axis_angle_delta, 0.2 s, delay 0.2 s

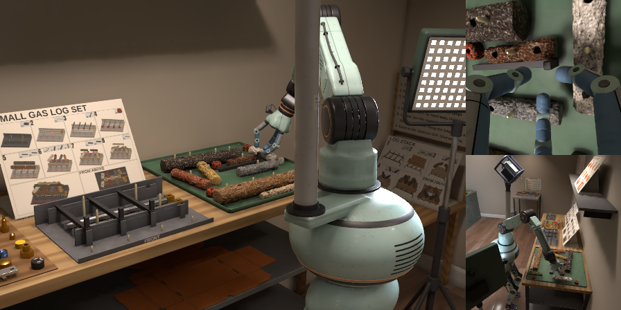R 541 -236 68, 35 31 -88, -57 -68 -47, 33, tips 0 -24 147, 21 12 147, -21 12 147. Base. Camera -848 1095 636, 73 -62 -30, -64 -77 3

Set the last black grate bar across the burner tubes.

position: 1.2 0.1 -2.6; rotation: -0.26 0.03 -0.97 1.5; gripper: 2.4; thumb: 0.0 0.5 -0.1; index: -0.7 -0.4 -0.2; middle: 0.6 -0.4 -0.2
